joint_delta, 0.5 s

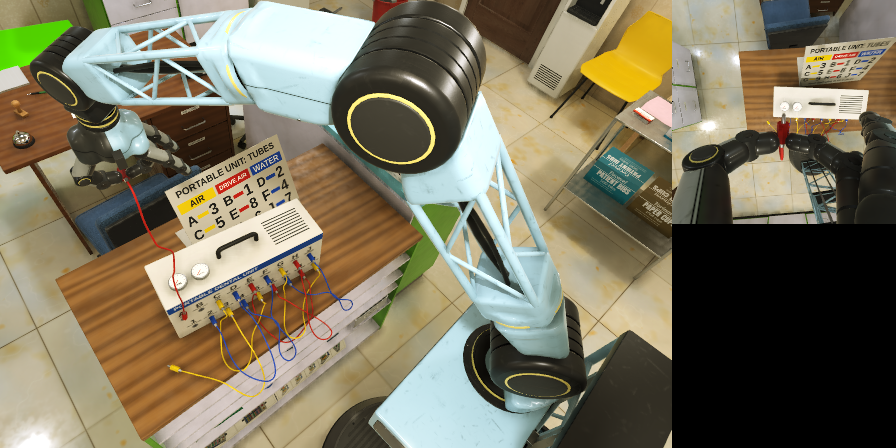R joints -32 32 -11 82 -2 57 125, 785 294 651, 20 -5 -98, -20 -98 1, 6, tips 0 -18 157, 30 104 172, 0 12 161, -30 104 172. Torso joints 901. Base. Camera 147 449 1303, 36 -47 -80, -70 -71 9

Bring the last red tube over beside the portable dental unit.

R506519516510492469514494t500503498i500500500m500497499r500500500 B500500500
